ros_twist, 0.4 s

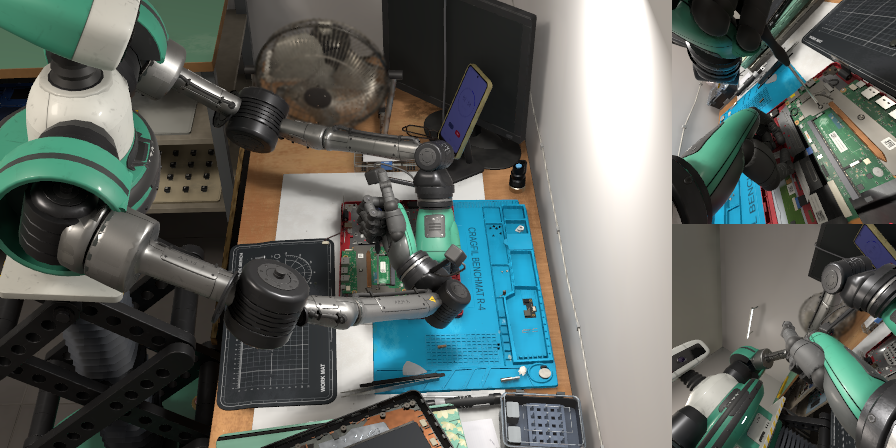R 422 -33 220, -92 18 36, 25 96 16, 0, tips 54 100 77, 23 46 56, 5 45 53, -12 42 46, -29 41 44. L 555 -10 10, 0 1 -100, 6 100 1, 1, tips 18 -35 106, 18 -59 108, 7 -43 74, -10 -40 65, -21 -39 59. Base. Camera 439 -1183 1246, -2 73 -68, 100 -3 -6

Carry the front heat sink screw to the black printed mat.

right_twist: {linear: {x: 0.001, y: -0.002, z: 0.011}, angular: {x: 0.01, y: -0.02, z: 0.00}}
right_gripper: {position: 0.000}
right_thumb: {thumb_x: 0.000, thumb_y: 0.000, thumb_z: 0.000}
right_index: {index_x: 0.000, index_y: 0.000, index_z: 0.000}
right_middle: {middle_x: 0.000, middle_y: 0.000, middle_z: 0.000}
right_ring: {ring_x: 0.000, ring_y: 0.000, ring_z: 0.000}
right_little: {little_x: 0.000, little_y: 0.000, little_z: 0.000}
left_twist: {linear: {x: 0.000, y: -0.001, z: -0.001}, angular: {x: 0.00, y: 0.00, z: 0.00}}
left_gripper: {position: 0.003}
left_thumb: {thumb_x: 0.000, thumb_y: 0.000, thumb_z: 0.000}
left_index: {index_x: 0.000, index_y: 0.000, index_z: 0.000}
left_middle: {middle_x: 0.000, middle_y: 0.000, middle_z: 0.000}
left_ring: {ring_x: 0.000, ring_y: 0.000, ring_z: 0.000}
left_little: {little_x: 0.000, little_y: 0.000, little_z: 0.000}
cmd_vel: {linear: {x: 0.000, y: 0.000}, angular: {z: 0.000}}
